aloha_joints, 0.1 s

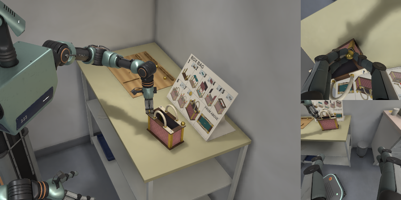R joints -21 45 136 70 -48 60, 411 -152 216, 50 71 -50, 82 -58 0, 126, tips 0 -75 146, 12 74 147, -12 74 147. L joints 0 60 107 63 -92 -49, 431 446 140, 9 -6 -99, -43 90 -9, 10, tips 0 13 145, 12 -15 145, -12 -13 146. Torso joints 804. Base. Camera 935 -774 1251, -30 73 -62, 92 39 1
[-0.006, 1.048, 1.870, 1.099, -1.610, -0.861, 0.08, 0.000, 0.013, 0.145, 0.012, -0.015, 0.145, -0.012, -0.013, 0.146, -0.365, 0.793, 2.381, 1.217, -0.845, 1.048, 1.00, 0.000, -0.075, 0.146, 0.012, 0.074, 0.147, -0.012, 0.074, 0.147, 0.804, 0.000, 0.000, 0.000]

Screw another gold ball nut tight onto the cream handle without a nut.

[0.002, 1.027, 1.864, 1.077, -1.624, -1.360, 0.00, 0.000, -0.002, 0.138, 0.012, -0.004, 0.141, -0.012, -0.001, 0.141, -0.362, 0.789, 2.381, 1.215, -0.850, 1.049, 1.00, 0.000, -0.075, 0.146, 0.012, 0.074, 0.147, -0.012, 0.074, 0.147, 0.804, 0.000, 0.000, 0.000]
